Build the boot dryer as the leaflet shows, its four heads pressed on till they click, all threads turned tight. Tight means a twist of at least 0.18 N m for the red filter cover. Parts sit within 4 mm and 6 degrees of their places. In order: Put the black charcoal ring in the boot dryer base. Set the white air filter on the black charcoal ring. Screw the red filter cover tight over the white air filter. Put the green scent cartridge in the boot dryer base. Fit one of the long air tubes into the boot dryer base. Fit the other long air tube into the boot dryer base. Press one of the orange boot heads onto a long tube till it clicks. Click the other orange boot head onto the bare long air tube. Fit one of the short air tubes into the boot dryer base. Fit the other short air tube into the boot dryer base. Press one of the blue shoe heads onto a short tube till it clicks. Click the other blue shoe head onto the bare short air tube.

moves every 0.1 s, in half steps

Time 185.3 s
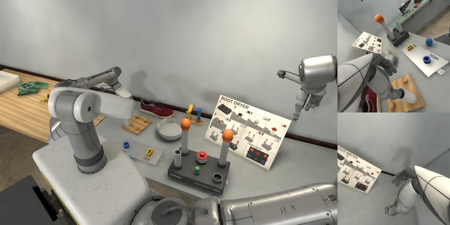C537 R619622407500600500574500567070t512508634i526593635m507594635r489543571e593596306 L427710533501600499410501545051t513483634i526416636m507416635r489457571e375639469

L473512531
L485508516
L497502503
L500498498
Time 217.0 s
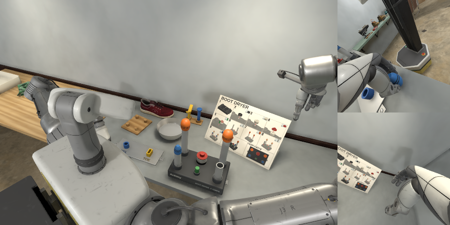C537 R619622407500600500574500567070t512508634i526593635m507594635r489543571e593596306 L400743475500600500445500583027t515470634i526426635m507426635r489457568e353627456

Lt504461483r500500497
Lt504461483r500500497
Lt504460482m500521491r500499497
L501494498t505460482r500499497
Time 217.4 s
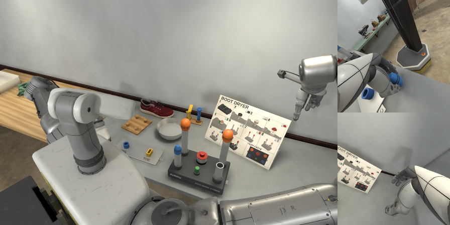C537 R619622407500600500574500567070t512508634i526593635m507594635r489543571e593596306 L400743475500600500445500583027t515470634i527427635m506427635r489456564e353627456

L501480498t504460482r500499497
L505462495t504460482
L518444489t504460482r500499498
L537434483t504460482
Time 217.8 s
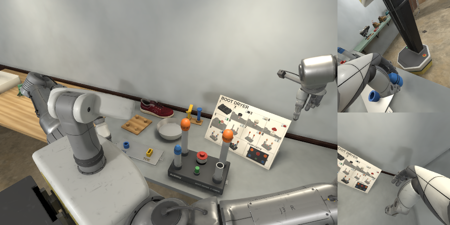C537 R619622407500600500574500567070t512508634i526593635m507594635r489543571e593596306 L403734474500600500445500583027t515470634i527427635m507427635r489455561e352621454

L554430478t504460482r500498499
L567428473t504460482
L577428471t504460482
L581432468t504460482
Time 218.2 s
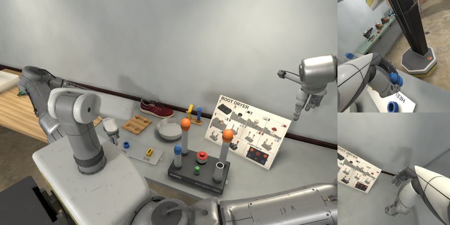C537 R619622407500600500574500567070t512508634i526593635m507594635r489543571e593596306 L418719468500600500445499583027t515470634i527427635m507427635r489453560e352614453

L584436467t504460482
L584438467t504460482
L586440466t505460482
L588444466t505460482e527512524
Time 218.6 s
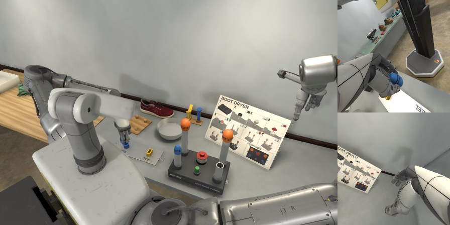C537 R619622407500600500574500567070t512508634i526593635m507594635r489543571e593596306 L437706461499600500445499583027t515470634i527427635m507427635r489453560e355613456

L588446466t505460482
L590448465t505460482
L592450463t505460482
L594452462t505460482
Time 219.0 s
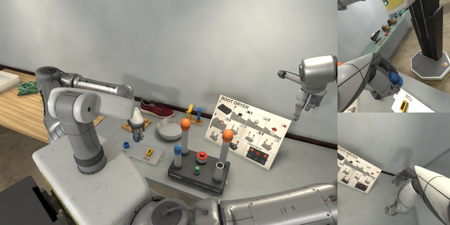C537 R619622407500600500574500567070t512508634i526593635m507594635r489543571e593596306 L458695454499600500445500584027t515470634i527427635m507427635r489453560e363618462

L594454464t505460482
L594458464t505460482e576528541
L596462462t505460482
L596466462t505460482
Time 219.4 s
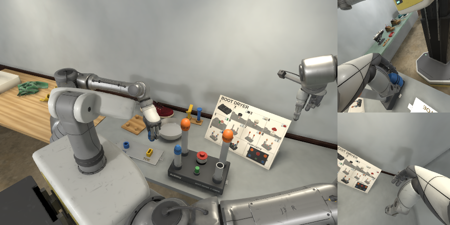C537 R619622407500600500574500567070t512508634i526593635m507594635r489543571e593596306 L479686446499600500445500584027t515470634i527427635m507427635r489453560e379624471

L598470461t505460482
L600476461t505460482
L600482461t505460482
L600488461t505460482e607520515
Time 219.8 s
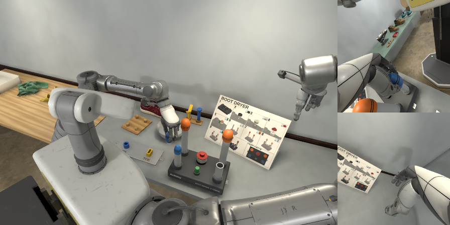C537 R619622407500600500574500567070t512508634i526593635m507594635r489543571e593595306 L501681438499600500445500584027t515470634i527427635m507427635r489453560e401630477

L599492459t505460482e611514508
L599498459t505460482
L601504458t505460482
L601508459t505460482
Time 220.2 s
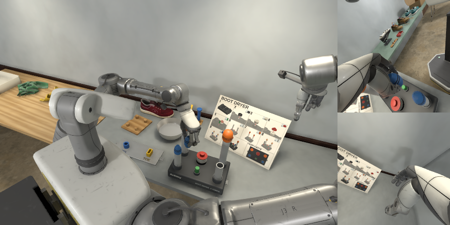C537 R619622407500600500574500567070t512508634i526593635m507594635r489543571e592596306 L523682429499600500445500584027t515470634i527427635m507427635r489453560e426634477

L597516458t505460482
L595522460t505460482
L593530460t505460482e597520468
L590536463t505460482
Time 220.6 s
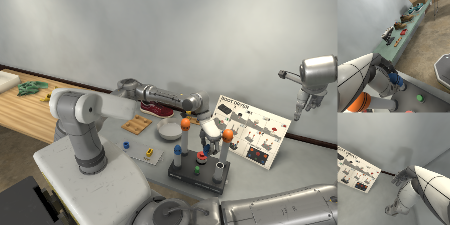C537 R619622407500600500574500567070t512508634i526593635m507594635r489543571e593596306 L545687420499600500445500584027t515470634i527427635m507427635r489453560e448638472

L577538469t505460482
L560538475t505460482
L540534486t505460482
L523526492t505460482
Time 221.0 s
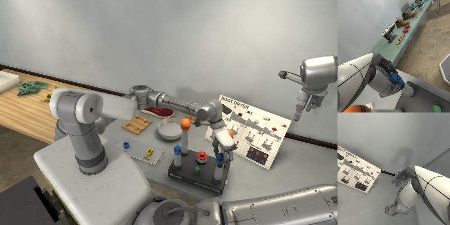C537 R620622407500600500574500567070t512508634i526593635m507594635r489543571e592596306 L557695415499600500445500584027t515470634i527427635m507427635r489453560e462642464

L510514498t505460482
Lt505460482
L496500501t505460482
Lt505460482
Lt505460482
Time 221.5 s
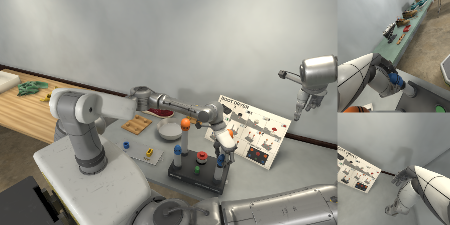C537 R619622407500600500574500567070t512508634i526593635m507594635r489543571e592596306 L558696415500600500445500583027t515470634i527427635m507427635r489453560e463644463

Lt505460482
Lt505460482
Lt505460482
L496498501t505460482i495524491
L494498501t505460482
L494498501t505460482
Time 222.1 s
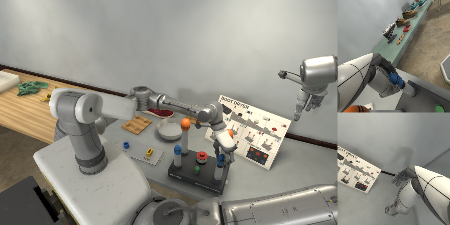C537 R619622407500600500574500567070t512508634i526593635m507594635r489543571e592596306 L558696415500600500445500583027t515471634i525427635m506427635r489453560e463644464

Lt505460482i498524492
Lt505460482i498524492
Lt504460482
L496500501t504460482
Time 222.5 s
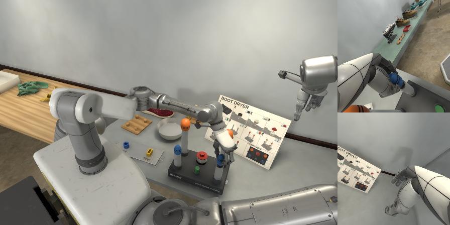C537 R619622407500600500574500567070t512508634i526593635m507594635r489543571e592596306 L558696415500600500445500583027t515471634i526427635m507427635r489453560e463644464

L499502502t504460482
L499504502500500502500t504460482
L498506500t504460482
L498510500t504460482
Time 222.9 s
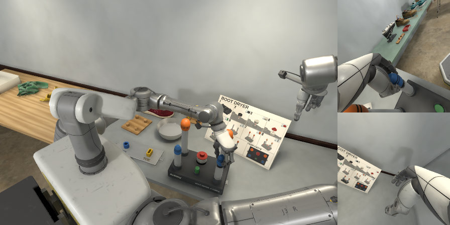C537 R619622407500600500574500567070t512508634i526593635m507594635r489543571e592596306 L558698416499600500445499583027t515471634i526427635m507427635r489453560e463644463

L496514501t504460482
L496516501t504460482
L496516501t504460482
L498516499t504460482
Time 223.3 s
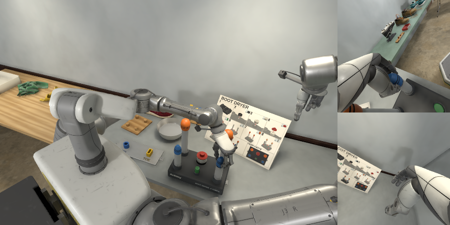C537 R619622407500600500574500567070t512508634i526593635m507594635r489543571e592596306 L558701416499600500445499583027t515471634i526427635m507427635r489453560e463647463

L498514499t504460482
L498510499t504460482
L496510499t504460482
L496514501t504460482
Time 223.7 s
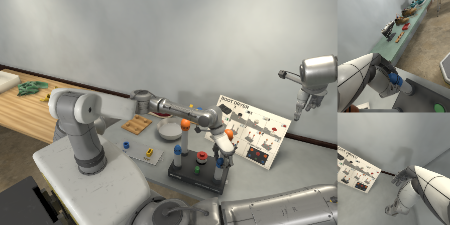C537 R619622407500600500574500567070t512508634i526593635m507594635r489543571e593596306 L558703416499600500445500583027t515471634i526428635m507427635r489453560e463648463

L496520501t504459483
L496524501t504459483
L496528501t505459482i497522493m499520492
L496530501t505458482
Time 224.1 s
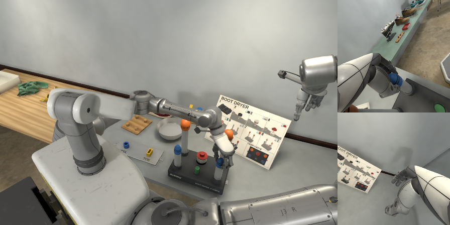C537 R619622407500600500574500567070t512508634i526593635m507594635r489543571e593596306 L558703416500600500445500583027t515471634i526428635m506427634r489453560e463649462

Lt505458482i497521493
Lt505458482
Lt505458482
Lt505458482
L496524501t505458482
L496508501500500500500t505458482e500500500
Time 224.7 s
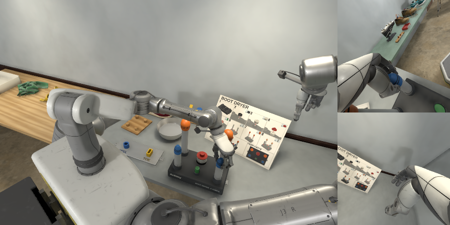C537 R619622407500600500574500567070t512508634i526593635m507594635r489543571e593596306 L558703416500600500445500583027t515471634i526428635m506427635r489453560e463649462

L496498501t503474492i498513497m500512496e499492502
L496498499t500496499i500503499m500502499
L496498499t500501500i500500499m500500499
Li500499500m500499500
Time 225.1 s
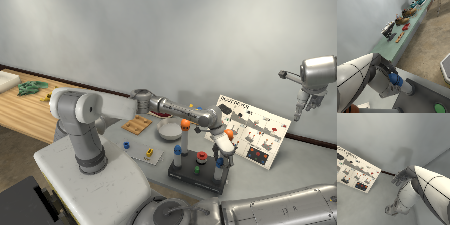C537 R619622407500600500574500567070t512508634i526593635m507594635r489543571e593596306 L558703416500600500445500583031t515474634i527427635m506426635r489453560e463647463

Lt500500499m500499500
Li500499500m500499500
Lt500503500i500496500m500496500
Lt499508500i499492500m500491500r500502504
Lt498510500i499489500m500489500r500503507
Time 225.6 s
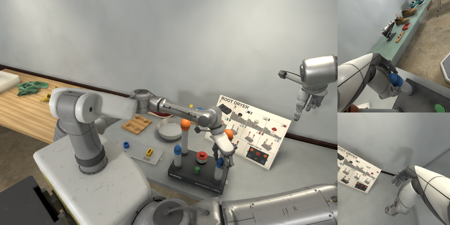C537 R619622407500600500574500567070t512508634i526593635m507594635r489543571e593595306 L558703416500600500445500583039t514477634i527422635m506421635r489454561e463647463

Lm500491500r500503507
Li500496500m500496500r500501506
Lm501500500r500500504
Lr500500503
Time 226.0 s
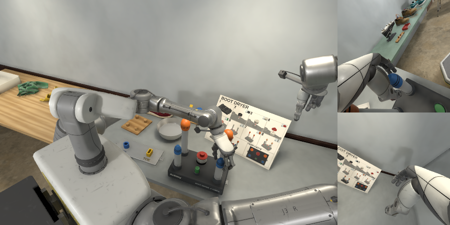C537 R619622407500600500574500567070t512508634i526593635m507594635r489543571e593595306 L558703416500600500445500583054t513484634i526414635m506413635r489456570e463647463

hold
hold
L496480499
L496458499
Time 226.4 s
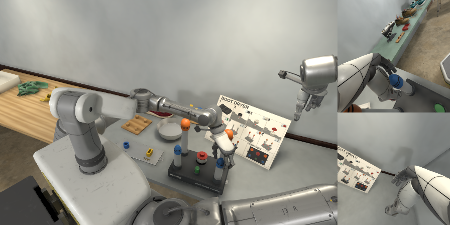C537 R619622407500600500574500567070t512508634i526593635m507594635r489543571e593595306 L558700416500600500445500583054t513484634i526414635m507414635r489457571e463646463

L498446499500498500500
L496444501500496500500
L492446508500496500500
L486450520500494500500
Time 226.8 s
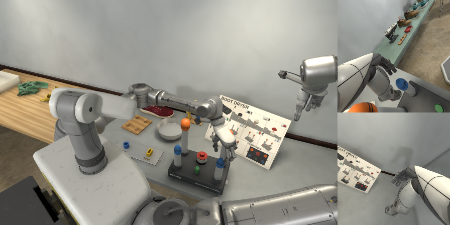C537 R619622407500600500574500567070t512508634i526593635m507594635r489543571e593595306 L557689417500600500443500582054t513484634i526414635m507414635r489457571e462640465

L477448539500492500500
L466448556500492500500
L459452574500490500500e449468527
L455460585500490500500
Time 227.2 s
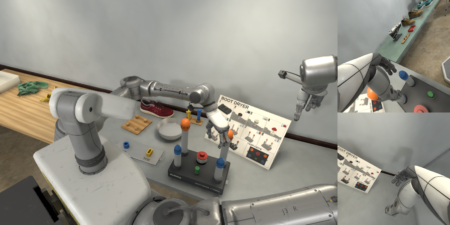C537 R619622407500600500574500567070t512508634i526593635m507594635r489543571e593595306 L550678431500600500437500578054t513484634i526414635m507414635r489457571e453634470

L455470592500488500500
L456484597500486500500
L459498599500484500500
L463508600500484502500
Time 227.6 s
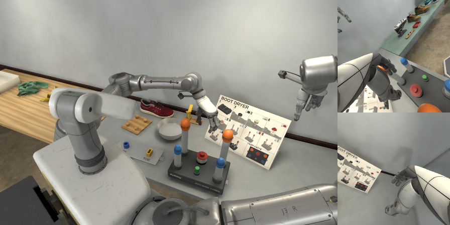C537 R619622407500600500574500567070t512508634i526593635m507594635r489543571e593595306 L542676452501600500429501570054t513484634i526414635m507414635r489457571e439632475

L465516599500482502500e465500509
L467524599500480500500
L469530598502478500500
L470536596502476500500
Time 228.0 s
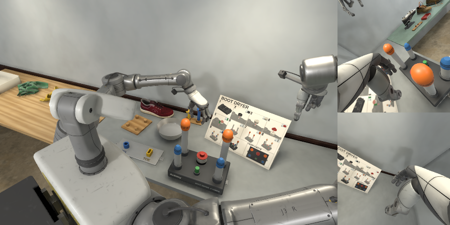C537 R619622407500600500574500567070t512508634i526593635m507594635r489543571e592596306 L535682474500600500419500558054t513484634i526414635m507414635r489457571e430633477

L472540596500476500500
L472542594500474500500
L474542593502472500500e492512500
L474544593502472500500
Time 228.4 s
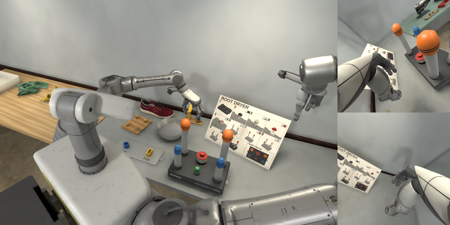C537 R619622407500600500574500567070t512508634i526593635m507594635r489543571e592596306 L529691495500600499409501541054t513484634i526414635m507414635r489457571e426637477

L475544591502472500500
L476544586502472500500
L480538577502474501500
L483532564502478500500
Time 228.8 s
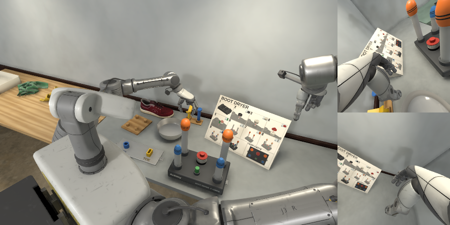C537 R619622407500600500574500567070t512508634i526593635m507594635r489543571e593596306 L524701514500600499402500522054t513484634i526414635m507414635r489457571e426641476

L489524546502482500500
L493516529502488500500
L495506514502494500500
hold
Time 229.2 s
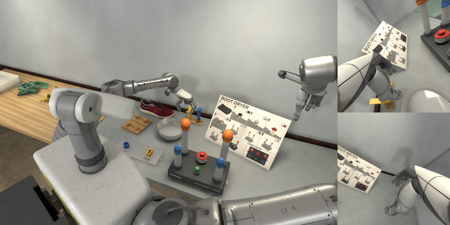C537 R619622407500600500574500567070t512508634i526593635m507594635r489543571e592596306 L523704520500600500401500514054t513484634i526414635m507414635r489457571e427643476

hold
hold
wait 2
L501496496
hold
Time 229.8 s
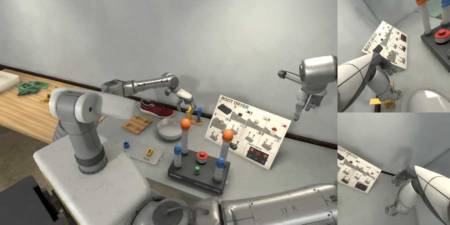C537 R619622407500600500574500567070t512508634i526593635m507594635r489543571e593596306 L523704520500600500401500514054t513484634i526414635m507414635r489457571e427643476

hold
hold
hold
hold
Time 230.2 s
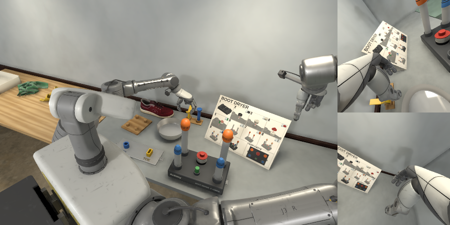C537 R619622407500600500574500567070t512508634i526593635m507594635r489543571e593596306 L523704520500600500401500515054t513484634i526414635m507414635r489457571e427643476

hold
hold
hold
hold
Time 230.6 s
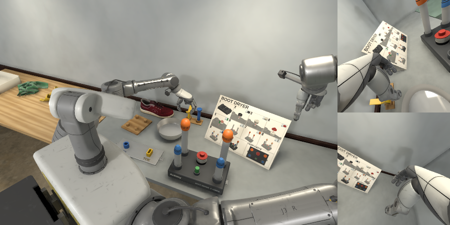C537 R619622407500600500574500567070t512508634i526593635m507594635r489543571e593596306 L523704520500600500401500515054t513484634i526414635m507414635r489457571e427643476

done
